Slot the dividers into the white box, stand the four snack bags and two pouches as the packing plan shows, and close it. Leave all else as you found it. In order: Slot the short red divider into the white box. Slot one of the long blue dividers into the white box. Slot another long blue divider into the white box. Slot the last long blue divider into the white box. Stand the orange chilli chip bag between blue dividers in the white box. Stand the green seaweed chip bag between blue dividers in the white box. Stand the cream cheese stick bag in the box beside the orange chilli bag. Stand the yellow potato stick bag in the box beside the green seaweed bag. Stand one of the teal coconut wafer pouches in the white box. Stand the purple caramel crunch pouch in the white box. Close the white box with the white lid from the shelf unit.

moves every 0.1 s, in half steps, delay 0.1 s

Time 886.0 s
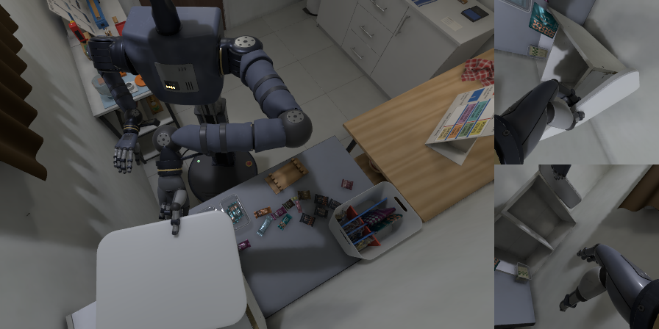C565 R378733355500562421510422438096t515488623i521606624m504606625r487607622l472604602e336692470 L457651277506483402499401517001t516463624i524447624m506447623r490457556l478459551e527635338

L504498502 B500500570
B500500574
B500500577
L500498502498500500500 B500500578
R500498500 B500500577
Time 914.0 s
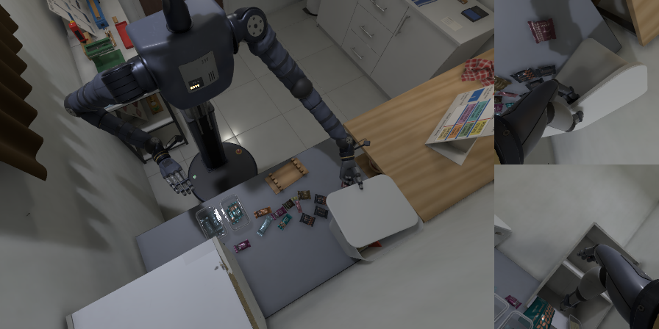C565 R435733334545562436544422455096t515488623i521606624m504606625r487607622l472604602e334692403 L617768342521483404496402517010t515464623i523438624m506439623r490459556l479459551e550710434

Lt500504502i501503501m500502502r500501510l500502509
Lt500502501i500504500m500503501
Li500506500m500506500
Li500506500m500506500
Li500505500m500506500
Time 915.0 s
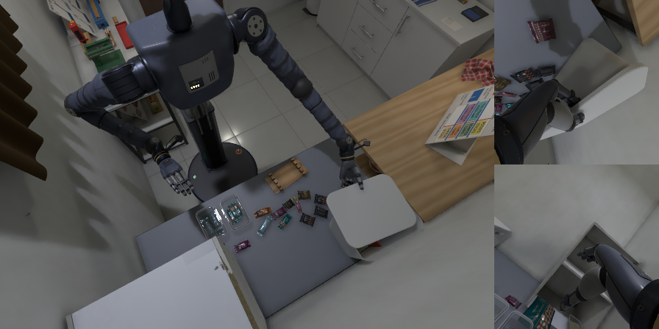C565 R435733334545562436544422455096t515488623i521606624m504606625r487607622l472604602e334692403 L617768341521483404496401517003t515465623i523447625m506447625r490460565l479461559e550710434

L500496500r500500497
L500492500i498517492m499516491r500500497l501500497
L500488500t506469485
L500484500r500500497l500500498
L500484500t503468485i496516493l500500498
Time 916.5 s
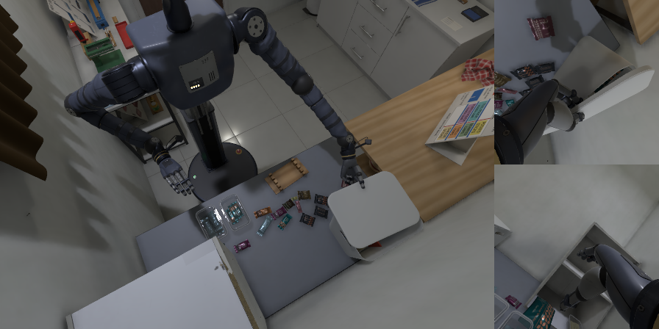C565 R435733334545562436544422455096t515488623i521606624m504606625r487607622l472604602e334692403 L616764341521483404496402517001t515465624i527450624m505448624r490458556l478459551e552710439

L500498502
hold
hold
L500496500
L498492500i495515493
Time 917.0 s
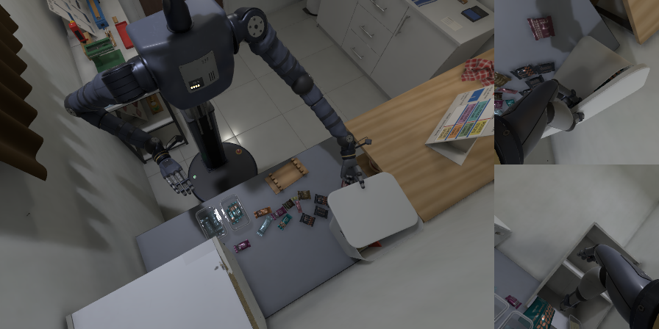C565 R435733334545562436544422455096t515488623i521606624m504606625r487607622l472604602e334692403 L617764341521483404496401517001t515465624i525449624m505448624r490457556l478458551e552710439

L498490500498498500500
L496494498496496500500
L492498498496494500500
L490502496496494502500
L490504494496492502500
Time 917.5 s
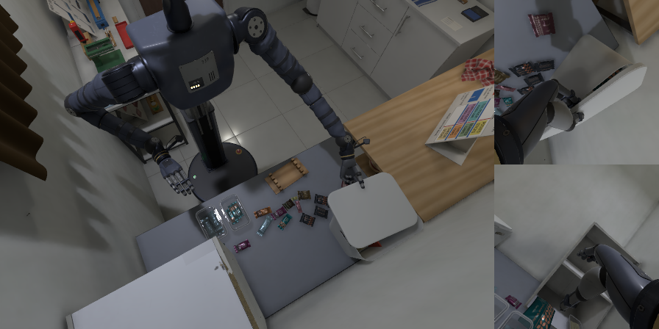C565 R435733334545562436544422455096t515488623i521606624m504606625r487607622l472604602e334692403 L615763341525481405496402518002t515465623i523448625m505448624r490457556l478458551e551710441

L490506494494492502500
L490504496496494500500
L494502498498496500500
hold
hold
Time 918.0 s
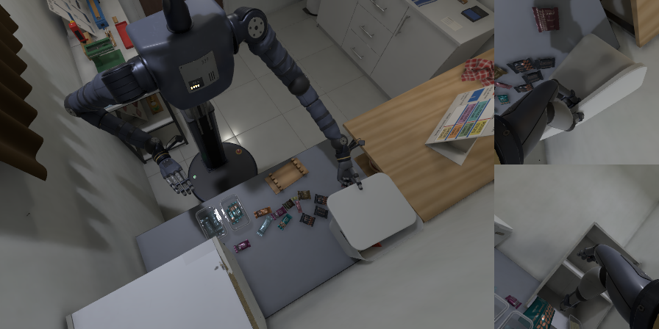C565 R435733334545562436544422455096t515488623i521606624m504606625r487607622l472604602e334692403 L614764340530480407497402520002t515465623i523448625m505448624r490457556l478458551e549713441

hold
L500500500498498498500
hold
L500502500498496498500
L502502500498494498500
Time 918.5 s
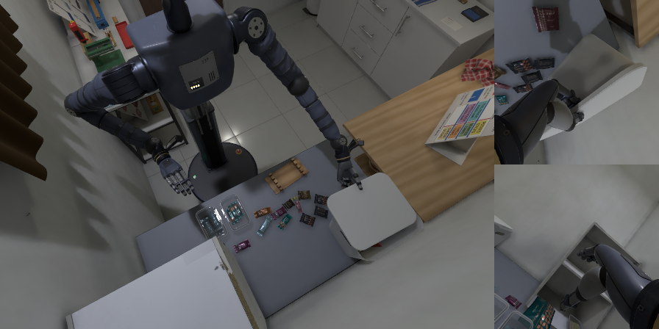C565 R435733334545562436544422455096t515488623i521606624m504606625r487607622l472604602e334692403 L614764340531479407496402521002t515465623i523448625m505448624r490457556l478458551e548713440

hold
L500498500498498498500
L500498500
hold
hold
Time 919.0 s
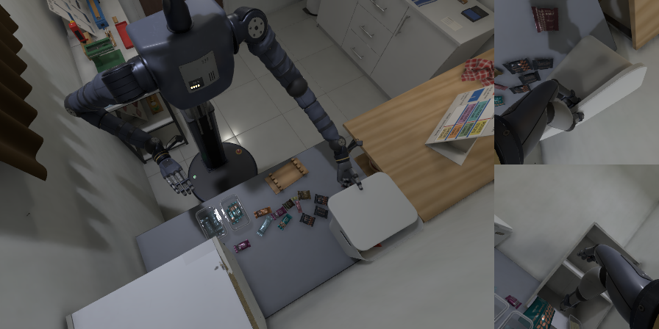C565 R435733334545562436544422455096t515488623i521606624m504606625r487607622l472604602e334692403 L615765340533478408494403521002t515465623i523448625m505448624r490457556l478458551e546714440

Lt501467484
hold
L498500500
L498504500
L498508500
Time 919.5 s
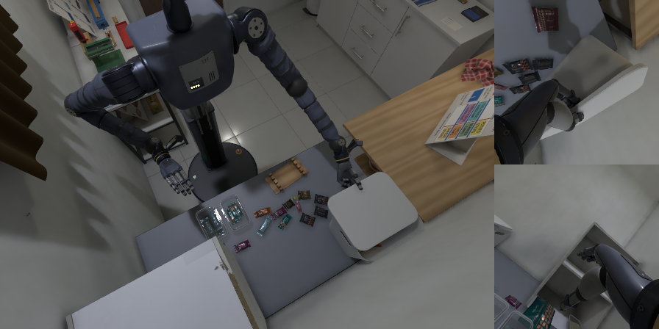C565 R435733334545562436544422455096t515488623i521606624m504606625r487607622l472604602e334692403 L614765340533478408494403521001t514465623i523448625m505448624r490457556l478458551e546714439

L498508500
L498508502
L500508502500498500500
hold
L500502500t501475490i497512495m500511495
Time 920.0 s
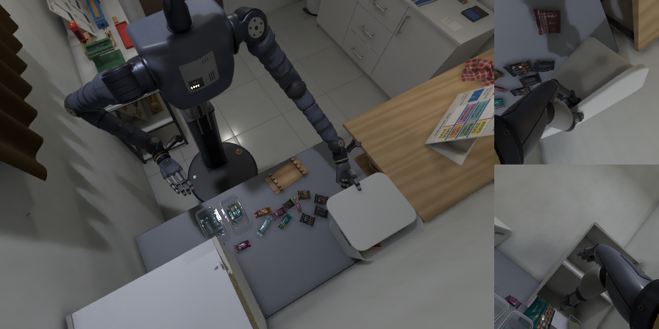C565 R435733334545562436544422455096t515488623i521606624m504606625r487607622l472604602e334692403 L614768340534478408494402521001t514465623i523448624m505448624r490457556l478458551e545715437

Lt500491497i499504498m500504498
L498502500t500501500i500499500m500499500
L498504500t501502500i501498500m500498500
L500504500t500500499i500499500m501500500
L500506500t500500499i500498500m500499500
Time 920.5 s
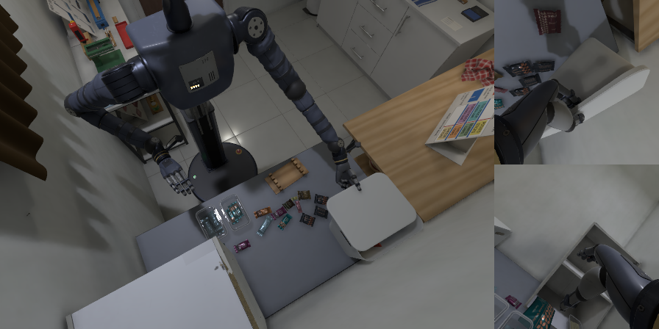C565 R435733334545562436544422455096t515488623i521606624m504606625r487607622l472604602e334692403 L614768340534478409494403521007t514468624i523447625m504446625r490457556l478458551e544715436

Lt500503499i500494500m500494500r500500501
Lt501508500i501488500m500487500r500501502l500500503
L500504502t501508501i501489501m501488501r500502506l500501504
Lt501505501i501492501r500501504l501502506
Lt500499501r500501506l501502503
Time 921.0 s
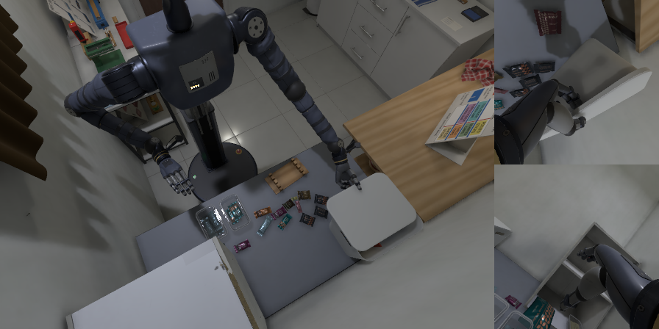C565 R435733334545562436544422455096t515488623i521606624m504606625r487607622l472604602e334692403 L614769340534478409494402521026t515476624i524435625m505435625r490459560l478459554e544715435

Lt500497500m501499500r500501505l500501502
Ll500500502
Lr500500502
Lr500500501
Ll501500501
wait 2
L500502500l500501501
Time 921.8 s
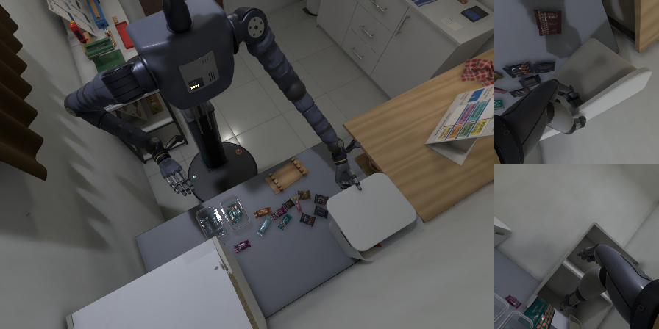C565 R435733334545562436544422455096t515488623i521606624m504606625r487607622l472604602e334692403 L614769340534478409494403521026t515474624i524433625m506433625r490460566l479460559e544715435

hold
hold
hold
L496496510510504502500i500499500m500499500
L490494518520506506500t500501500
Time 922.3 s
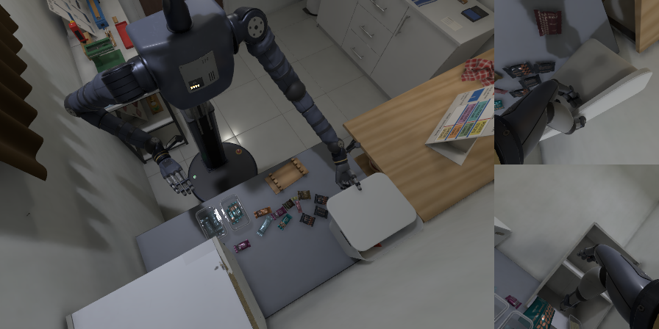C565 R435733334545562436544422455096t515488623i521606624m504606625r487607622l472604602e334692403 L614770340534478409494403521026t515474624i524433625m506433625r490460566l478461560e544715434

L487494528528508507500i500499500
L485494530530510509500i500499500m500499500e581428556
L485496534532510509500e579416538
L483496534534510509500t500501500i500499500m500499500e565420525
L485498532532508509500
